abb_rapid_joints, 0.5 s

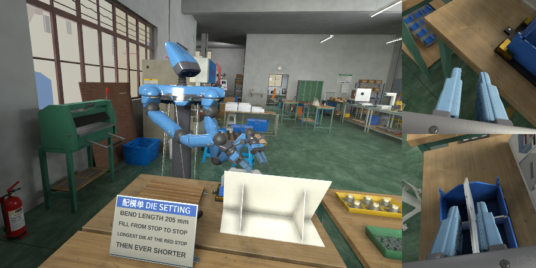R joints -45 62 43 28 -64 143, 578 407 1034, 15 74 -66, 98 -20 0, 23. L joints 65 6 136 29 -101 156, 355 557 997, 67 31 -68, 42 -91 0, 23. Torso joints 614. Base. Camera 1745 104 1484, -97 3 -22, 2 100 4
T_ROB_R: MoveAbsJ [-44.5,61.6,42.9,28.0,-64.3,143.0], vmax, fine, tool0;
T_ROB_R: g_MoveTo 22.9;
T_ROB_L: MoveAbsJ [65.1,6.0,136.0,28.9,-100.8,156.4], vmax, fine, tool0;
T_ROB_L: g_MoveTo 22.8;
Set_torso [614.0];
Set_base [0.0,0.0,0.0];

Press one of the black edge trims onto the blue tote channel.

T_ROB_R: MoveAbsJ [-37.0,54.2,64.0,30.5,-79.7,143.5], vmax, fine, tool0;
T_ROB_R: g_MoveTo 35.9;
Set_base [0.1,0.0,0.0];
